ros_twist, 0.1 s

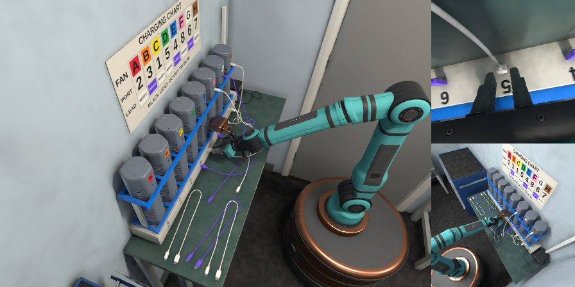R 733 219 828, 80 12 -59, -15 99 0, 22. Camera 308 947 1833, 33 -57 -75, -87 -50 0

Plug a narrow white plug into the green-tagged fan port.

twist: {linear: {x: -0.074, y: 0.026, z: 0.072}, angular: {x: -0.10, y: 0.17, z: 0.16}}
gripper: {position: 0.022}
